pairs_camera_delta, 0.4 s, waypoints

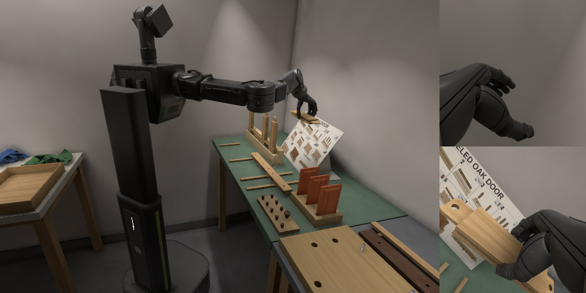R 398 -144 1084, 0 92 40, 96 -12 27, 36, tips 12 12 104, 18 61 105, 3 61 105, -10 62 102, -23 61 92. L -256 -402 1511, 74 -15 65, 42 87 -27, 62, tips 13 -2 104, 18 -77 105, 3 -77 106, -11 -78 102, -23 -78 91. Base. Camera 640, 0 -92 -39

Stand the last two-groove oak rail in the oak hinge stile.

R: position x=-48 y=-66 z=+106 rotation rx=+18.6 ry=-1.0 rz=+17.6 grip=-15 thumb thumb_x=+1 thumb_y=+36 thumb_z=-12 index index_x=-1 index_y=-20 index_z=-6 middle middle_x=+0 middle_y=-11 middle_z=-3 ring ring_x=+1 ring_y=-7 ring_z=-2 little little_x=+0 little_y=-2 little_z=+0 | L: position x=+1 y=+0 z=-1 rotation rx=+0.1 ry=+0.0 rz=+0.0 thumb thumb_x=+0 thumb_y=+0 thumb_z=+0 index index_x=+0 index_y=-1 index_z=+0 middle middle_x=+0 middle_y=+0 middle_z=+0 ring ring_x=+0 ring_y=+0 ring_z=+0 little little_x=+0 little_y=-1 little_z=+0 | base forward=+0 left=+0 turn_left=+0.0
